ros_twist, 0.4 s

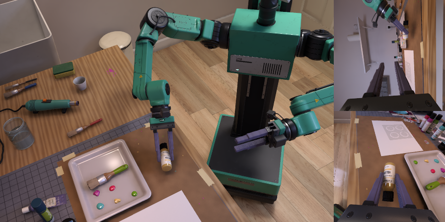R 597 -245 45, 67 25 -70, 42 -90 8, 32. L 562 -12 146, 57 -82 0, 0 0 -100, 29. Camera 1189 28 934, -65 -27 -72, -30 95 -8

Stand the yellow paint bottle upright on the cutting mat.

right_twist: {linear: {x: 0.015, y: -0.007, z: 0.032}, angular: {x: -0.94, y: -0.18, z: 0.61}}
right_gripper: {position: 0.020}
left_twist: {linear: {x: 0.000, y: 0.000, z: 0.000}, angular: {x: 0.00, y: 0.00, z: 0.00}}
left_gripper: {position: 0.029}
